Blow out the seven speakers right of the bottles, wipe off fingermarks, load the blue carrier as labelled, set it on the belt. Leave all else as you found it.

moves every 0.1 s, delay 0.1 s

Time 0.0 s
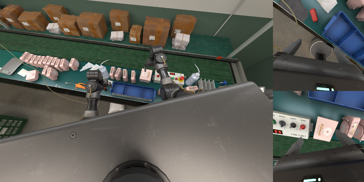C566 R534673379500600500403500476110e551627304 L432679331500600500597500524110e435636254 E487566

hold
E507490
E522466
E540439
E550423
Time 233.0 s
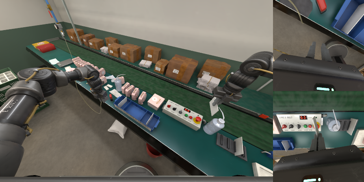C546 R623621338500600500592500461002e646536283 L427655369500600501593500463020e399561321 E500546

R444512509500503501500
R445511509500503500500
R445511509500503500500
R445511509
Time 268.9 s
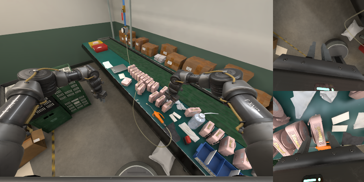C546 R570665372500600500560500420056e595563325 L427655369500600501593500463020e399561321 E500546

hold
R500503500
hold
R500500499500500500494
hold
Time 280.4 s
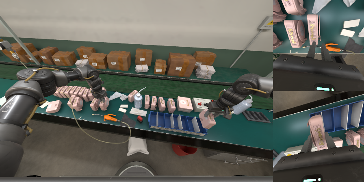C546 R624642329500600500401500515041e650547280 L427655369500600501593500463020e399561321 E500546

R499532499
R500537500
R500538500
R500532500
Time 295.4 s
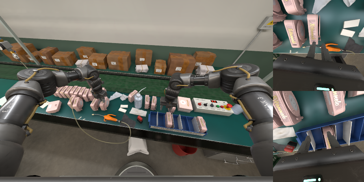C546 R556658354500600500599500483056e601557324 L427655369500600501593500463020e399561321 E500546

R472499551
R474500548501502500500
R476501543501502500500
R483502531501502500500
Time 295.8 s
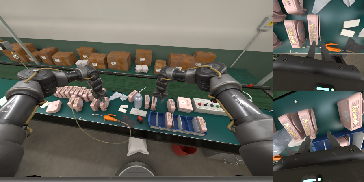C546 R545658374500600499598500480056e579559330 L427655369500600501593500463020e399561321 E500546

R489501520
R496501509
hold
hold
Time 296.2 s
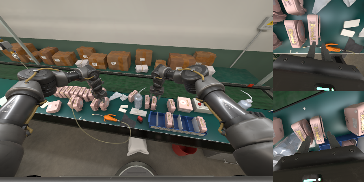C546 R541658381500600500598500478056e565562330 L427656369500600501593500463020e399561321 E500546

hold
R500500501
hold
hold
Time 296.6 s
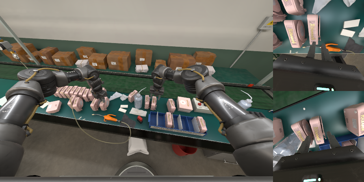C546 R541658381500600500598500478056e565562330 L427655369500600501593500463020e399561321 E500546

R500506499
R501512500
R501517500
R500519500
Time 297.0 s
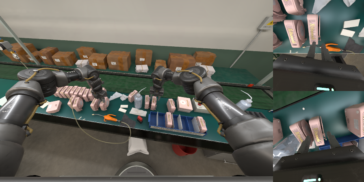C546 R541661381500600500598500478056e564564330 L427655369500600501593500463020e399561321 E500546

R499518500
R500514500
R500508500
R500503500
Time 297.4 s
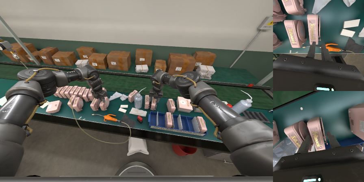C546 R541668381500600500598500478056e561570329 L427655369500600501593500463020e399561321 E500546

hold
hold
R500500500500500500494
hold
R500500500500500500494
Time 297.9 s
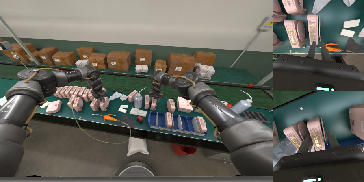C546 R541668381500600500598500478051e560571329 L427655369500600501593500463020e399561321 E500546

hold
R500500499500500500494
hold
R500500500500500500494
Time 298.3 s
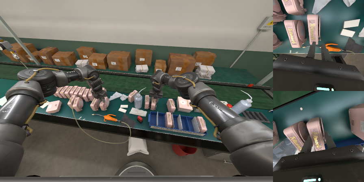C546 R541669381500600500598500478041e560571329 L427655369500600501593500463020e399561321 E500546

hold
hold
hold
R500494500
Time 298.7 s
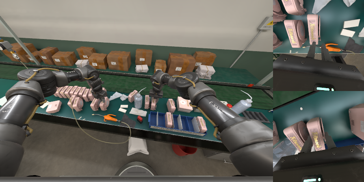C546 R541669381500600500598500478041e560571329 L427655369500600501593500463020e399561321 E500546

R500486500
R500472500
R501460499
R501450497
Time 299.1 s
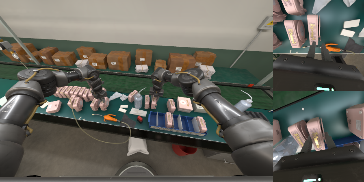C546 R541661381500600500598500478041e563566329 L427656369500600500593500463020e399561321 E500546

R502449493
R504457482499499500500
R507470470499498500500
R510483457499498500500e547480493
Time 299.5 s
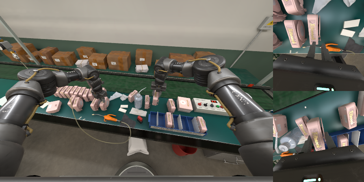C546 R542643376500600500598500479041e573552330 L427656369500600500593500463020e399561321 E500546

R512493449500498500500e547489490
R512499444499497500500e544493489
R512500444499497500500
R510501448499497500500
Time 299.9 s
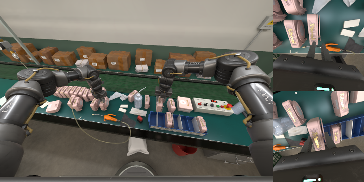C546 R546640356500600501599500483041e591546327 L427655369500600500593500463020e399561321 E500546

R509503455
R507506468499499500500
R504507481
R501505492
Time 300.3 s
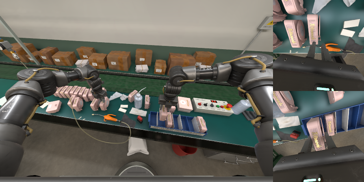C546 R550641341500600500599500485041e602547324 L427655370500600501593500463020e399561321 E500546

hold
hold
hold
hold
R500506499
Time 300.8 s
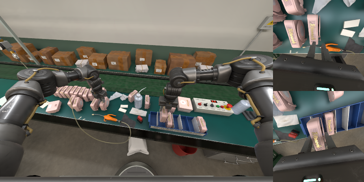C546 R550642339500600500599500485041e602548323 L427655369500600500593500463020e399561321 E500546

R500514500
R500524500
R500531500
R500537499
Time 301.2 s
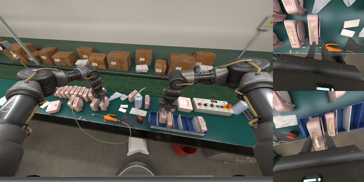C546 R550648340500600500599500485041e602551324 L427655369500600501593500463020e399561321 E500546

R500539499e494525501
R500533499e496519500
R500523500
R500515500
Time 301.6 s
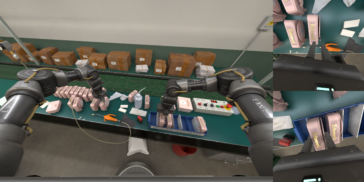C546 R550663339500600500599500485041e599561324 L427655369500600501593500463020e399561321 E500546

R500510500
hold
R500502500500500500510
R500501500500500500509
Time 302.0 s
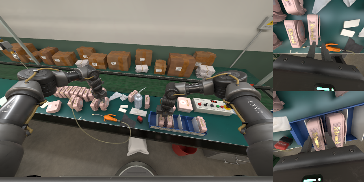C546 R550667339500600500599500485041e599565324 L427655369500600501593500463020e399561321 E500546

hold
hold
hold
hold
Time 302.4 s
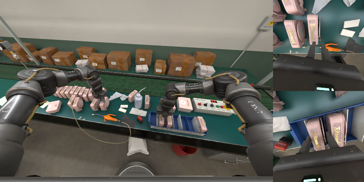C546 R550668339500600500599500485050e599565324 L427655369500600500593500463020e399561321 E500546

hold
hold
R500493500
R499485501
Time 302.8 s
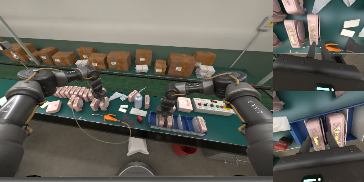C546 R550668339500600500599500485050e599565324 L427655369500600501593500463020e399561321 E500546

R497477504502499500500
R493475509504499500506
R485481521510499499500
R477490531515498498500
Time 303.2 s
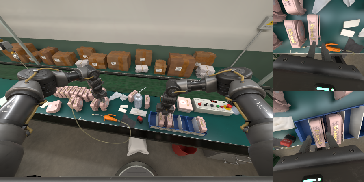C546 R549660341500600503599501486050e599560324 L427655369500600501593500463020e399561321 E500546

R471496539519498497500
R469498542520498497500
R469498543520497498500e464502508
R470498542521497498500
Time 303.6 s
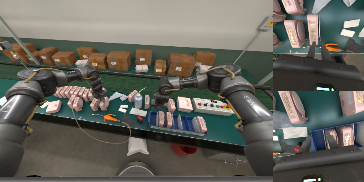C546 R538657355503597526599500489056e588559328 L427655369500600500593500463020e399561321 E500546

R474498536520497498500
R479499529518498498500
R485500521512499499500
R490502514
